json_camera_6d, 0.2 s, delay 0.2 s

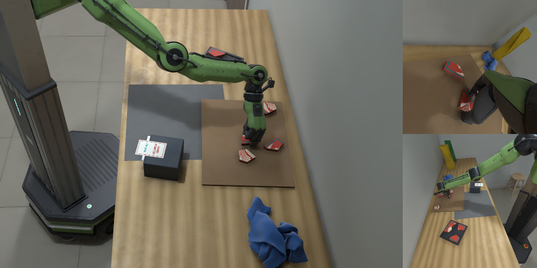R 163 13 1573, -30 67 68, 32 74 -59, 24, tips 15 20 125, 15 73 126, 6 44 74, -10 40 66. Base. Camera 1231, 6 -64 -77
{"arm": {"position": [0.163, 0.013, 1.573], "rotation": [0.897, -0.038, 0.440, 0.322, 0.739, -0.592], "gripper": 0.024, "thumb": [0.015, 0.020, 0.125], "index": [0.015, 0.073, 0.126], "middle": [0.006, 0.044, 0.074], "ring": [-0.010, 0.040, 0.066]}, "base": [0.000, 0.000, 0.000]}

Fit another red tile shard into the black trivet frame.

{"arm": {"position": [0.164, 0.010, 1.569], "rotation": [0.894, -0.032, 0.446, 0.321, 0.740, -0.592], "gripper": 0.008, "thumb": [0.015, 0.026, 0.124], "index": [0.016, 0.067, 0.124], "middle": [0.006, 0.044, 0.071], "ring": [-0.010, 0.040, 0.063]}, "base": [0.000, 0.000, 0.000]}
